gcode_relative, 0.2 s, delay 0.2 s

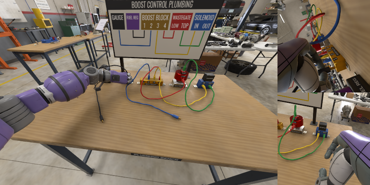R 424 -404 1041, 8 40 -91, 98 -19 0, 14, tips 17 27 106, 17 68 108, 6 44 74, -10 40 66. L 713 122 925, 89 -34 -32, 35 94 -1, 2, tips 18 -34 106, 18 -57 109, 7 -46 62, -10 -43 55. Base. Camera 197 9 1226, 77 8 -63, 10 -100 0

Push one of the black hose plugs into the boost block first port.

T1 G91 G1 X0.0 Y0.0 Z0.0 A0.0 B0.0 C0.0 S13.8
T2 G91 G1 X16.7 Y-25.0 Z1.9 A0.0 B0.0 C0.0 S0.0
